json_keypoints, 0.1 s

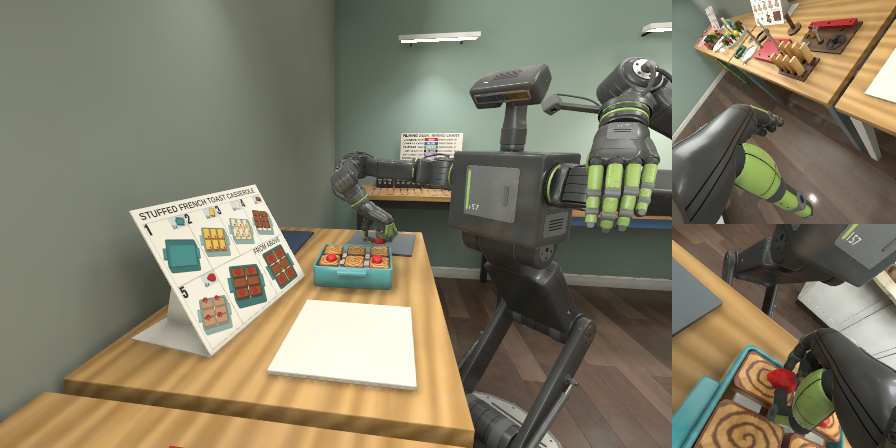R 320 -200 942, 0 0 -100, -79 61 0, 12, tips 17 27 107, 18 64 108, 6 43 72, -10 40 65, -22 39 58. L 352 370 1140, 1 0 -100, -91 -42 -1, 96, tips 15 12 123, 21 -106 124, 4 -106 125, -13 -107 122, -28 -104 102. Base. Camera 954 623 1247, -49 -84 -23, -86 51 0
{"right": {"points": [320.4, -200.0, 1062.2, 332.7, -209.9, 942.2, 307.1, -190.4, 942.3], "thumb": [17.0, 26.5, 106.6], "index": [17.5, 64.3, 107.7], "middle": [6.4, 43.0, 72.1], "ring": [-9.6, 40.0, 64.9], "little": [-21.6, 39.0, 58.4]}, "left": {"points": [350.2, 370.3, 1259.8, 299.1, 345.6, 1139.2, 404.4, 394.2, 1140.4], "thumb": [15.0, 12.0, 123.1], "index": [21.1, -105.7, 124.2], "middle": [4.0, -106.2, 125.3], "ring": [-12.5, -106.9, 121.5], "little": [-28.1, -104.4, 102.2]}, "base": [0.0, 0.0, 0.000]}

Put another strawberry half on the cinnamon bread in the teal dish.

{"right": {"points": [321.0, -200.3, 1062.3, 332.6, -209.7, 942.3, 307.8, -190.7, 942.4], "thumb": [17.0, 26.3, 106.2], "index": [17.5, 63.6, 107.3], "middle": [6.4, 43.1, 71.5], "ring": [-9.6, 39.9, 65.0], "little": [-21.4, 39.0, 58.4]}, "left": {"points": [350.2, 370.4, 1259.7, 299.1, 345.6, 1139.1, 404.4, 394.2, 1140.3]}, "base": [0.2, 0.1, 0.000]}
